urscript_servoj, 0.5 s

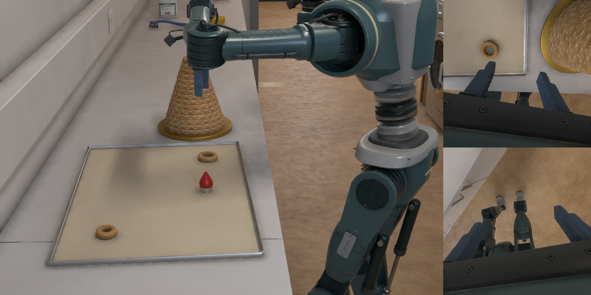R joints 98 50 -82 133 -77 97 -96, 314 -160 222, 0 0 -100, 0 -100 0, 110. L joints 91 53 -85 108 -88 95 79, 441 231 182, 1 0 -100, 40 -92 0, 66. Torso joints 483. Base. Camera -583 1612 689, 53 -76 -37, -82 -57 -1
servoj([1.7055, 0.8749, -1.4307, 2.3152, -1.3404, 1.6886, -1.6813]) # right
rq_move(0) # right
servoj([1.5893, 0.9242, -1.4920, 1.8867, -1.5419, 1.6528, 1.3775]) # left
rq_move(102) # left
set_torso([0.483])
set_base([0.000, 0.000, 0.0000])

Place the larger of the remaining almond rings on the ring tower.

servoj([1.3673, 1.1463, -1.5848, 2.0409, -1.7400, 1.4327, 1.2704]) # left
set_base([0.000, 0.000, 0.0004])
